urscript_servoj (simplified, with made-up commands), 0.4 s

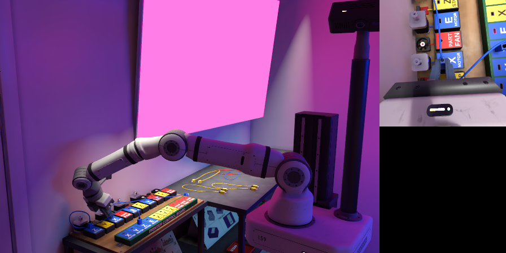R joints 60 74 44 -31 77 124, 306 -659 55, -53 -7 -84, -12 99 -1, 11. Torso joints 557. Base. Camera 1124 431 654, -76 -62 -18, -63 78 0
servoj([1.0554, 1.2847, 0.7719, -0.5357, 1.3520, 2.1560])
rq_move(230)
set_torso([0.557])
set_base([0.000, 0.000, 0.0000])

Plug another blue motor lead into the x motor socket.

servoj([1.0553, 1.2883, 0.7664, -0.5355, 1.3542, 2.1548])
rq_move(255)
set_base([0.000, 0.000, -0.0002])
